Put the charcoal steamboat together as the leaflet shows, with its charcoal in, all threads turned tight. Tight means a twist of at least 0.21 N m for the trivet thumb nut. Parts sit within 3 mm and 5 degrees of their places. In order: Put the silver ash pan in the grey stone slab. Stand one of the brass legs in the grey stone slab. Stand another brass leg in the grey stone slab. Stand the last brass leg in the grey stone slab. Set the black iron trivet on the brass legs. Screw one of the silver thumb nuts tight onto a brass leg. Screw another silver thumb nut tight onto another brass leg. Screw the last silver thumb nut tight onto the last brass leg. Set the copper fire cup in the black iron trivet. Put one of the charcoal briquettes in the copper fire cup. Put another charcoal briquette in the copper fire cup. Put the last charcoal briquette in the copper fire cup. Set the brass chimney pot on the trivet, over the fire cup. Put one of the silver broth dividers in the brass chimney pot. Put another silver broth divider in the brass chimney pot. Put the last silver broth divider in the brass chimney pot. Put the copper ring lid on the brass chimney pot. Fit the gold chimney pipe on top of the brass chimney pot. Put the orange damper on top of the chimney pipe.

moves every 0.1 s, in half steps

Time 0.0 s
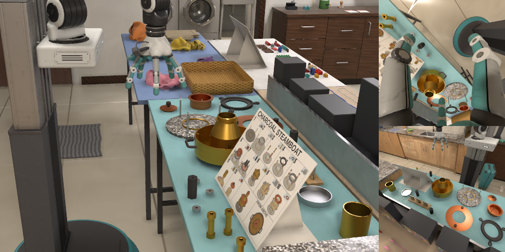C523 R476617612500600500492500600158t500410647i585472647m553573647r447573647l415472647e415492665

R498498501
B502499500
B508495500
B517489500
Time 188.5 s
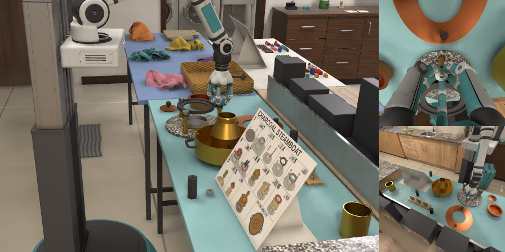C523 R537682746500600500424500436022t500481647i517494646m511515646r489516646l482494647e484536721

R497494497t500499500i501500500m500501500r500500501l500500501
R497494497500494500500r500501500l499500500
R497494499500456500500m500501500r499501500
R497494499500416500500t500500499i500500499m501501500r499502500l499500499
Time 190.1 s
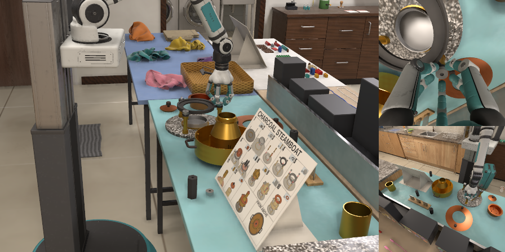C523 R537682746500600500599500512033t500476646i524492647m515520647r486520646l476492647e483536720

R497498497500394500500t500498501
R497500499500392500500
R497500499500392500500
R499498498500394500500t500498501
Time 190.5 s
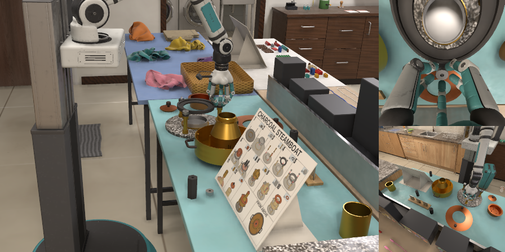C523 R537682746500600500562500579034t500475647i523493647m515520647r486520646l476492647e484536720

R499496498499394498500t500500501
R498498496499392498500t500501500
R497498497500392500500i501499500
R497498499500394500500t500500499
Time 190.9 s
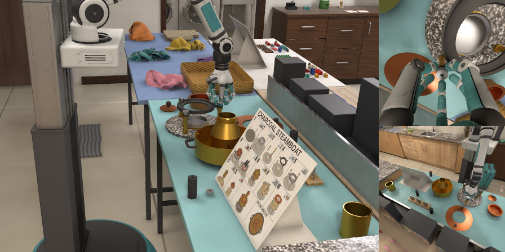C523 R537682746500600500488500599034t500475647i523493646m515520647r486520646l476492647e483536720

R499500498500394500500
R499500498500394500500
R499500498500394500500
R497500497500394500500
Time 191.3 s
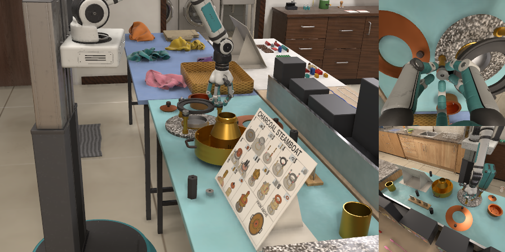C523 R537682746500600500422500562033t500475646i524492647m513519646r486520646l476492647e484536720

R497500497500420500500m501501501
R497498497500462500500m502501501
Rm503502501
hold
Rm503502501
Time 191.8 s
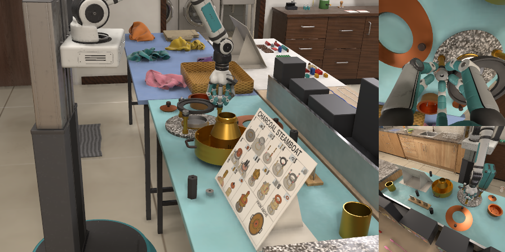C523 R537682746499600500408500539033t500475646i524492647m514519646r486520646l476492647e484536720

R497500499t500503500i497501500m499498501r502497500l504501500
R497502499t500504500i495501500r503496500l505502500
Rt500504500m498498501
Rt500504500i495502500m498497501r503496500l505502500
R498500496499524498500t500504500i495502500m501502501r503496500l505502500
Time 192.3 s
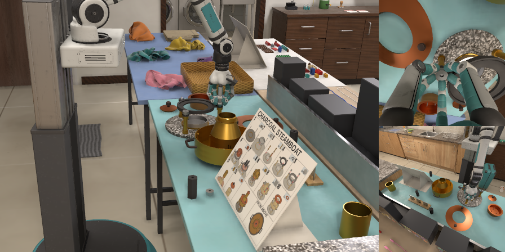C523 R537682746499600500408499539025t500479646i520493647m512516646r488517647l480493647e484536720

R498500496499562498500t500504501i500501500r500499500l501500500
R499502498502588499500t500501500i498501499m499499500r501498499l504500499
R499502498502598499500t500509494i485505491m489488492r509486490l518504490
R497500499500600500500t500518488i473509482m481479483r517476481l529509481
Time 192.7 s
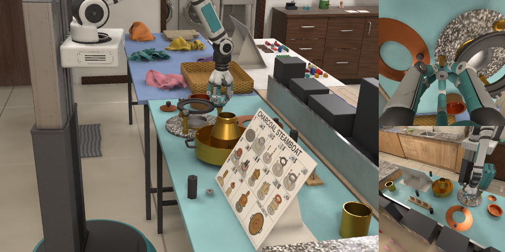C523 R537682746500600500443500582023t500481647i518494646m513514646r489517647l481494647e484536720

R497500499500600500500t500524484i467511475m477474475r521470474l534511473
R499498498500598500500t500522485i469510476m477475476r520472475l532513474
R499498498500596500500
R499496498499592498500i469509477m477476477
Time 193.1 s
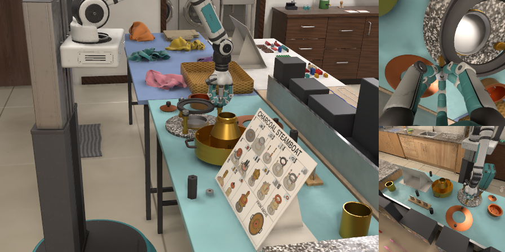C523 R537683746500600500511500599020t500483645i516495646m513513645r490515646l483493646e484537720

R499496498499584498500l531513476
R499496498502578499500t500519488i473508481m478480480r517475479l528512479
R499496498502578499500t500520487i471509478m476478478r519473477l530513477
R499496498500578500500t500519488i473508481m477480480r518475479l528513479
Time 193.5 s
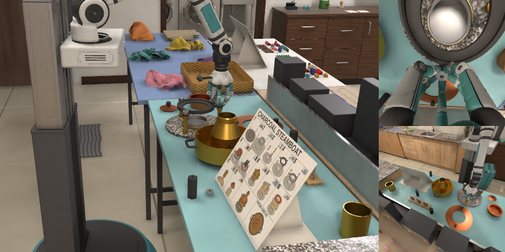C523 R537683746500600501559499581020t500483645i516495646m513513645r490515646l483494646e484536720

R499496498500576500500t500516490i476507484m479483483r515478483l524512483
R501496497500576500500t500518489i473507482m477481481r517475480l527513480
R501496497500576500500t500521487i470508479m476478478r519473477l530514477
R500496496500576500500t500522486i469509477m475477476r520472475l531514475
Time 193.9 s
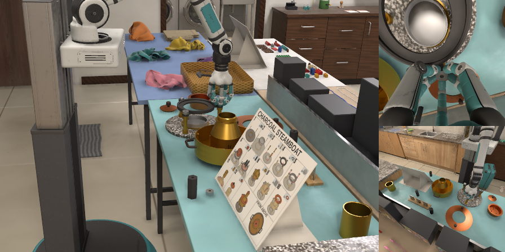C523 R537683746500600500595500530020t500482645i516495646m513513645r490515646l483494646e484536721

R500496496500576500500
R498496496500578500500m474478476
R498496496500578500500
R498496496500576500500
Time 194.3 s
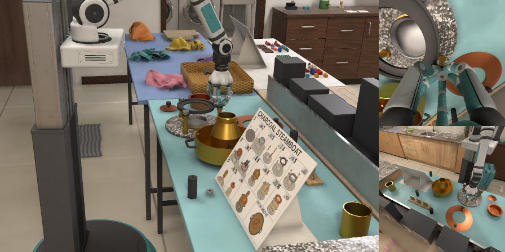C523 R537683746500600500596500474020t500483645i516495646m513513645r490515646l483494646e484536721

R498496496500576500500
R498496496500576500500
R498496496500576500500
R498496496500578500500
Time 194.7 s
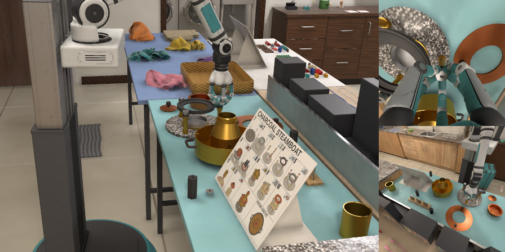C523 R537683746500600500568500427020t500482645i516494646m513513645r490516646l483494646e484536721

R498496496500578500500
R500496494500578500500t501522486i471511478m471481476r517469475l532511475
R497496493500578500500t501521486i474514479m469483476r515467474l534505475
R495496493500576500500t501520486i476517480m468486477r513466474l536500475
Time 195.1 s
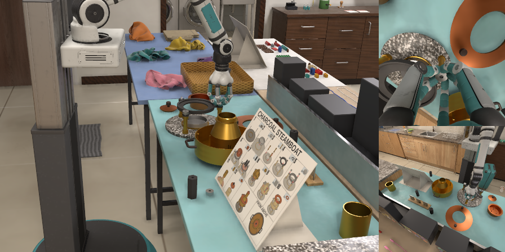C523 R538683747500600500518500402019t500483645i511489644m516506644r496519645l481503646e484537721

R495496493500576500500t501521486i479519481m466489477r510465474l537495475
R495494493500578500500t501521486i481522482m465490478r506464475l537491476
R496494495500578500500t501521486i482524482m464491477r505463475l537489476
R496494495500566500500t501522485i483526482m464491477r503463476l537485476
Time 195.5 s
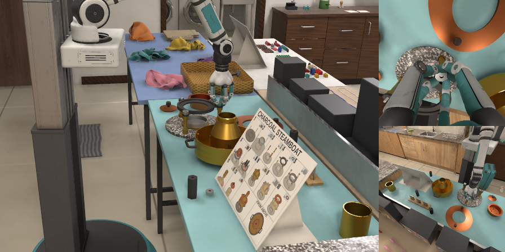C523 R537683746500600500470500405019t500482645i510487644m515508644r499518644l482504645e484537720

R497494497500546500500t501522485i483528481r502463475
R497494497500532500500t501523485i482529481m469485476r502463476l538488474
R496496500500528500500t501523485i482530480r502463476
R497498499500498500500t501524485i482531480m471483477r502463476
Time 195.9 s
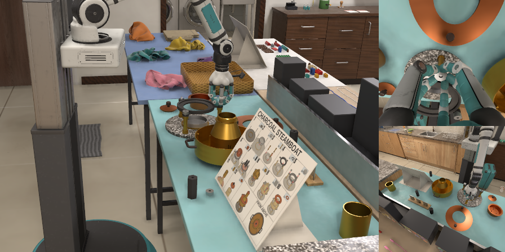C523 R537683746500600500442500418018t500481645i512488645m509513645r496517645l480499646e484537720

R497498499500486500500t501523485i482531479m472483477r501462475l539490473
Rt501523485
Rt501523485m475482478r502462474l540495473
R496498500t501523485m477481478r504462474l540499472
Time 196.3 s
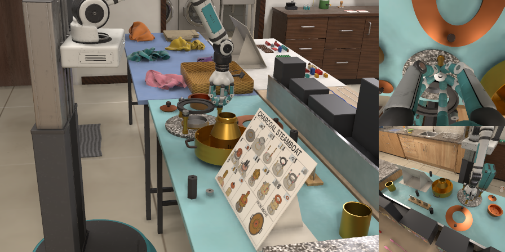C523 R538683746500600500447500415019t500482645i514492645m505515645r492516646l480492647e484537720

Rt501519489i483523484m484482484r504468480l534503478
Rt500508496i492506495m493493495r504489494l514501494
R496496500t500499500i500499500m500500501r501500500l500499500
Ri501500500m500501500r499500500l500499500
Rt500499500l500499500
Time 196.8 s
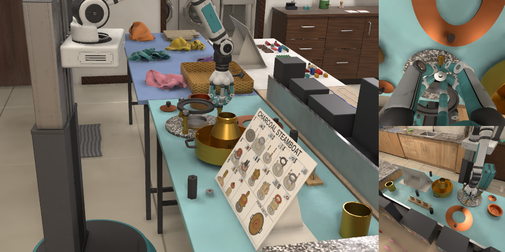C523 R538683746500600500446500416022t500480646i514490646m507516646r493518647l478493648e484537720

R496498500i501501499r498499499l500499499
Rt500498499i502501499m500502498r498500499l498498499
Rt500493500i509500500m504506499r493505500l494497499
Rt500491500i511501500m507507499r491505499l495499499
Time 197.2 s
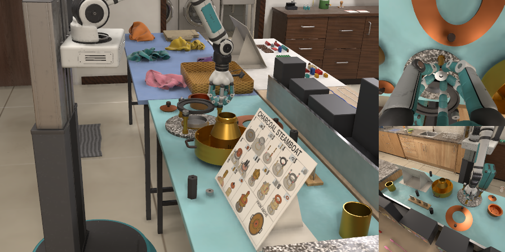C523 R537683746500600500446500416027t500477645i518490645m508518645r490519646l477491647e484536720

Rt500494501i511501501m508506501r491505500
Rt500498501i505500501m506502502r490505502
R497484497i501500501r492505502
R497464497r492505503
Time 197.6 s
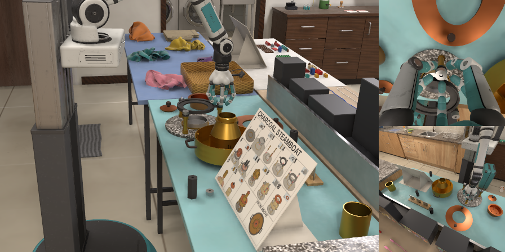C523 R537681746500600500446500416041t500472647i527491646m516523646r483522645l473491646e483536720

R498436490500490500500r496503502
R496410476500474500500r502499501
R493408447500456500500r504498500
R489422411500438500500
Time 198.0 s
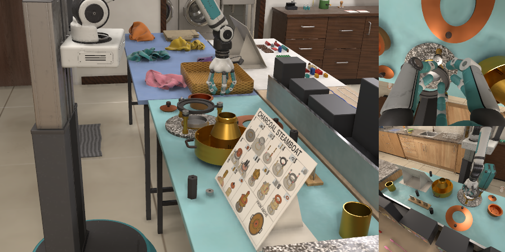C523 R537665741500600500461500408042t500472647i526491647m517523647r481524647l473491646e478523715

R489444385500430500500
R487462375500428500500r501499500
R485478370500430500500
R486488367498430501500
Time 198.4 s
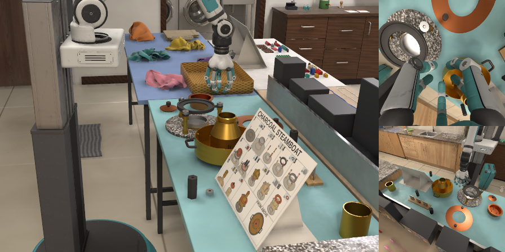C523 R534657715500600501512501401041t500472647i526491647m517523647r483523647l473491646e473513700

R486494367498432501500
R484500368498432501500
R486504367500432500500
R486508367500434500500
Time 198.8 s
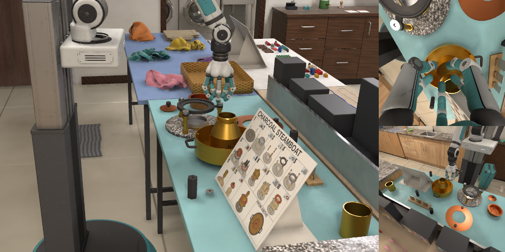C523 R531657687500600501558501419041t500472647i526491647m517523647r483523647l473491646e473511686

R486512367497434499500
R485514370497434499500
R485518370498434501500
R485522370498434501500
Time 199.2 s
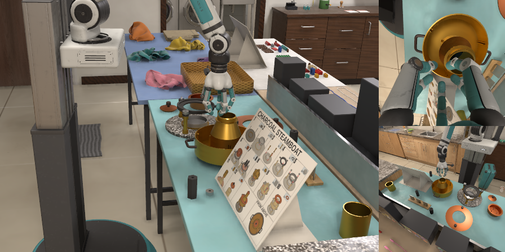C523 R529659663500600501586500449041t500472647i526491647m517523647r483523647l473491646e473513672

R486528372498432501500
R486530374499430498500
R486536374499430498500
R485542376497430499500
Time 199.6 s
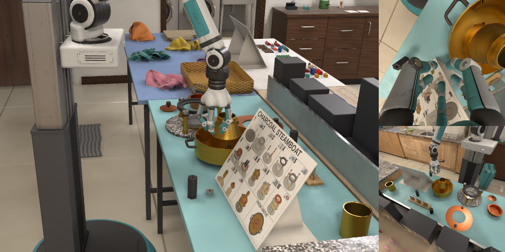C523 R526667632500600501600500503041t500472647i526491647m517523647r483523647l473491646e474520656

R487550380498428501500
R487558386498424501500
R489574396497422499500
R490590413497420499500
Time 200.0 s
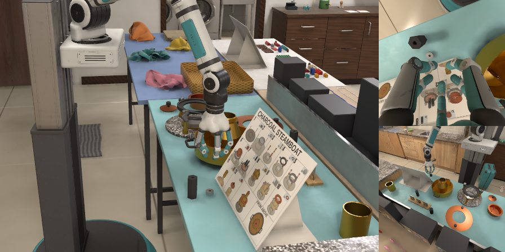C523 R524677610500600501587500548041t500472647i526491647m517523647r483523647l473491646e476533641

R492596440499432498500
R496594469499452498500
R500578489497474499500
R500554500497490499500
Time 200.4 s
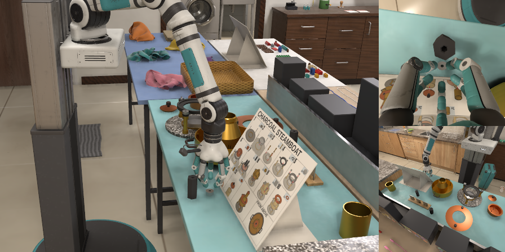C523 R522698598500600501559499581041t500472647i526491647m517523647r483523647l473491646e479551633

R499528503
R497510503
hold
hold
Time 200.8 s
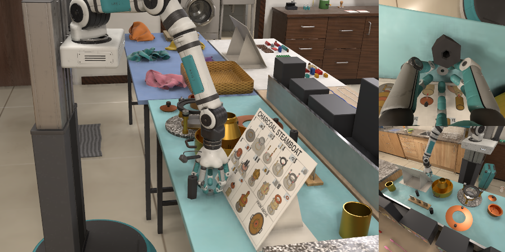C523 R522703598500600500558500582041t500472647i526491647m517523647r483523647l473491646e479555632

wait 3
R499498503
R500498504
hold
hold
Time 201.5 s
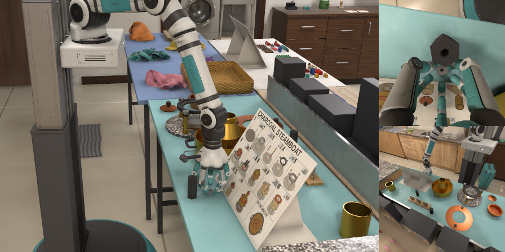C523 R523703599500600500558500582041t500472647i526491647m517523647r483523647l473491646e479555633

R496500502r501499500
R494506500t500504500i496501500m498497500r503496500l503501500
R492514501t500505500i495502500m497496500r504496500l504502500
R494518500t500505500m497496500r504495500
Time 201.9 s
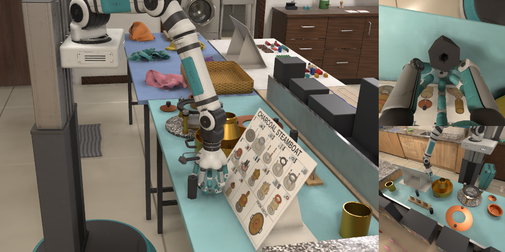C523 R522706599500600500558500582033t500476647i523492647m515521647r486520647l475492646e479556632

R496516502t500505500i495502500m497496500r504495500l504502500
R498508501498500501500t500505500i495502500m497496500r503495500l504501500
Rt500505500i495502500m497495500r503495499l504501500
Rt500501500i495502500m497495500r501499499l505501500
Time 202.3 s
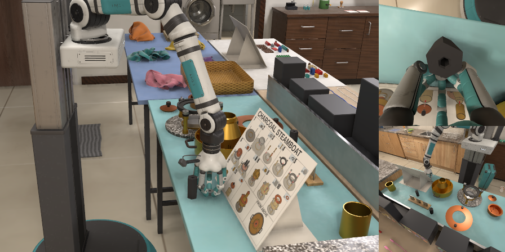C523 R522707599500600500558500582024t500480647i519494647m512516647r488517648l480493647e480558632

Rt500500499i499500499m497495499l505501500
Ri500500499m500499499l502501500
R498500501t500506498i494502497m497496497r504493497l504501498
Rt500510496i489504495m494492495r507490495l508503495
Rt500509497r506491495
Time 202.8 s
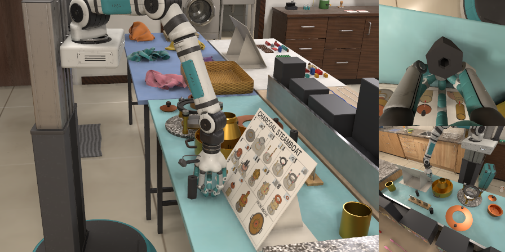C523 R522708599500600500558500582023t500480647i518494647m511515647r489516647l481494647e480558632

R499494503r506491495
R499474503l508502496
R498450505r506490495l509502495
R496426521500492500500
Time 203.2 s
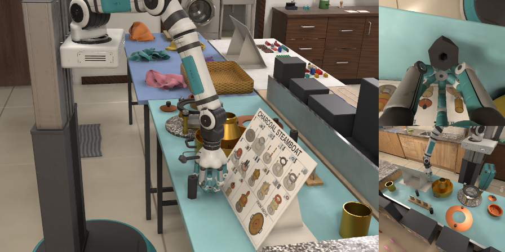C523 R522703599500600500558500582022t500481647i517494647m510515647r489516647l481494646e479553633

R491414547500480500500t500508496m495491495l509503495
R486418580500466500500t500509496i489504495m494490495r507489494l510503495
R479434606500456500500t500510495i488505494m493489494r507488493l511504494
R478450624500450500500i488505493m493489493r508488493l512504494
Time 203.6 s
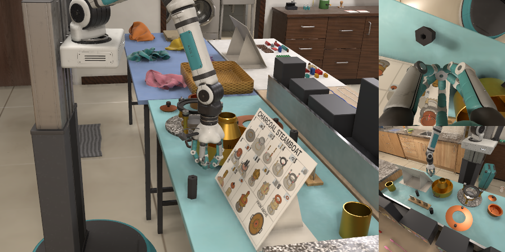C523 R519687614500600499538501593022t500481647i517494647m510515647r489516647l481494646e478535642

R478458628503448501500
R476466629503444501500
R478470628500442500500
R477474631500440500500
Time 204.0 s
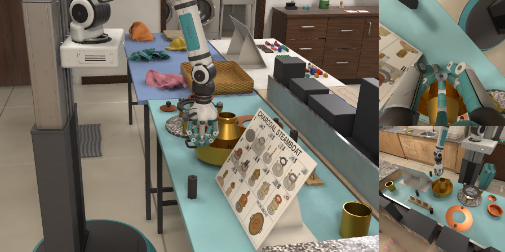C523 R515679642500600499498501600021t500481647i517494647m510515647r489516647l481494646e478523658

R477476631503440501500
R476478629503438501500
R476480629502436499500
R477482631500432500500
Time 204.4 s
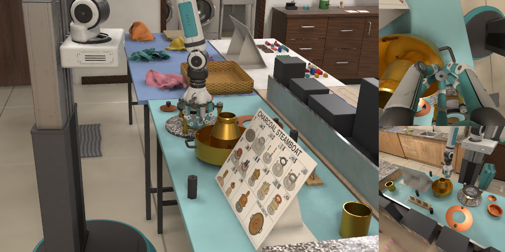C523 R510675670500600499454501589021t500481647i517494647m510515647r489516647l481494646e477516675

R477484631500432500500
R477486633503430501500
R477488631503430501500
R477488631502430499500
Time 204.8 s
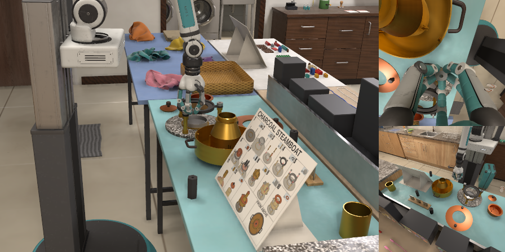C523 R505672698500600499416501554021t500481647i517494647m510515647r489516647l481494646e474512694

R477490631502430499500i489505494r507487493l512504493
R478492630501428502500
R479494632501430502500
R479496632503432501500
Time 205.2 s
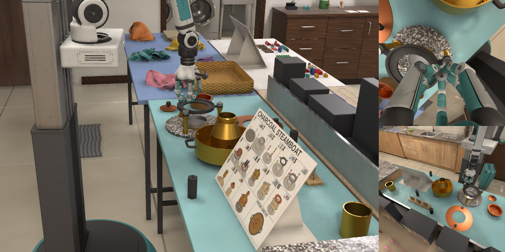C523 R500670726500600499400500505021t500481647i517495647m510515647r489516647l481494646e468512712

R477498631503434501500
R478502630502436499500
R479506626502442499500
R484516606503454501500
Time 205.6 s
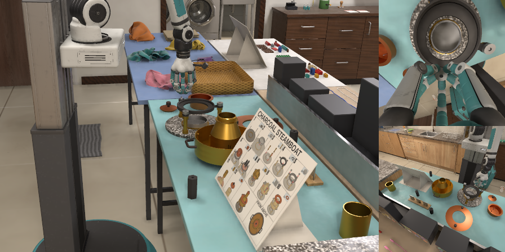C523 R496671754501600499409500459021t500481647i517495647m510515647r489516647l481494646e462515728

R487526579503470501500
R492534544503486501500
R498532516
R500520500502500499500m495489494
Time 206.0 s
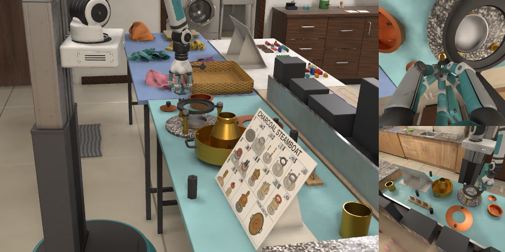C523 R494678765500600500416500446021t500481647i517495647m510515647r489516647l481494646e463522736

hold
hold
R499498498500500500500
R499498498
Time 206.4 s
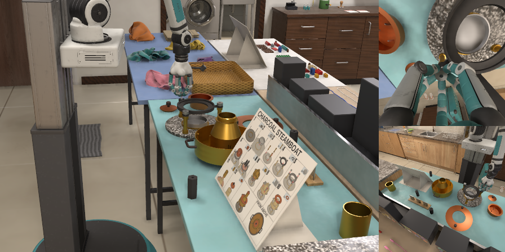C523 R494679765501600500416500446021t500481647i517494647m510514647r489516647l481494646e463523736

hold
hold
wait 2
R498498494
hold
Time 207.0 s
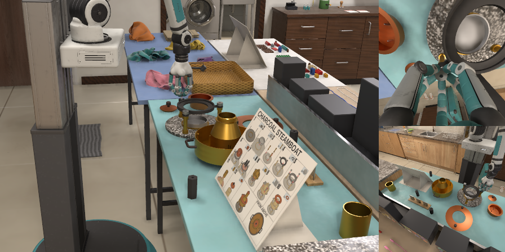C523 R494679765500600500416500446021t500481647i517494647m510514647r489516647l481494646e463523736

hold
hold
R498500496
R500502496
R502504495
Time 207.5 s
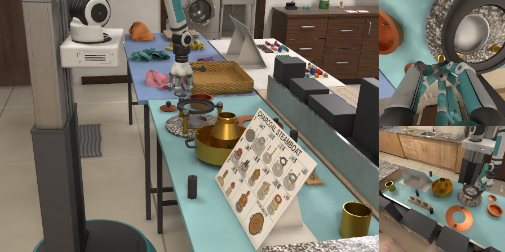C523 R494679765500600500416500446021t500481647i517494647m510514647r489516647l481494646e464523736

R500506496
R498508496
R497508497
hold
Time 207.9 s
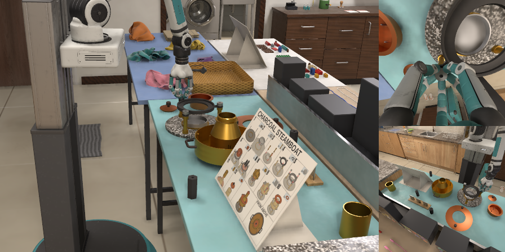C523 R494681765500600500416500446021t500481647i517494647m510514647r488515647l481494646e465525736

R498502496
hold
hold
R498498496
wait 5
R498498496500542500500
R496498495500584500500
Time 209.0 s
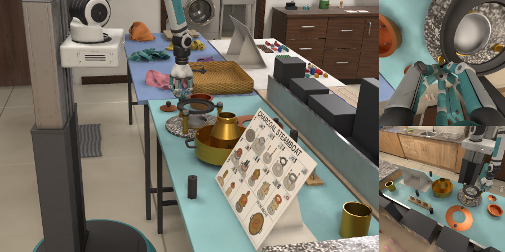C523 R494681765500600500410500456021t500481647i517494647m510514646r488516647l481494646e465525736

R496498495500604500500
R497498497500608500500
R497498497500610500500
R497498497500610500500
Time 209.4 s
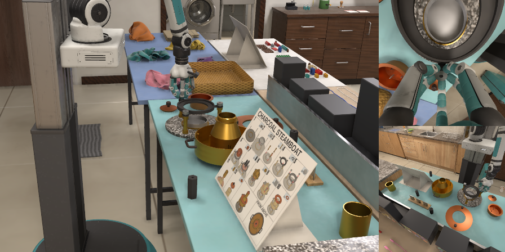C523 R494681765500600500405500531021t500481647i517494647m510514647r489516647l481494646e465525737

R497498497500610500500t499510495i490505495l514504493
R497498499500610500500
R497498499500610500500
R497498499500608500500
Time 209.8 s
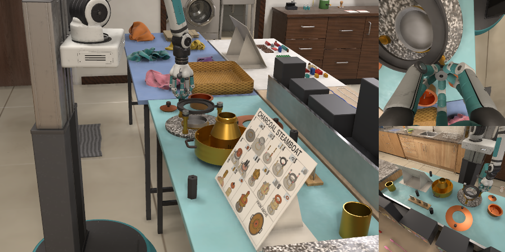C523 R494681765500600500456500590021t500481647i517494647m510514647r489516647l481494646e465525737

R497498499500608500500
R497498499500608500500
R497498499500608500500
R499498498500608500500
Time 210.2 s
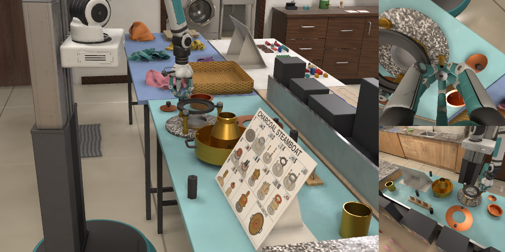C523 R494681765500600500533501595021t500481647i517494647m510514647r489516647l481494646e465525737

R499498498500610500500
R499498498500610500500
R499498498500608500500
R499498498500608500500t499510495m494490495l513503493
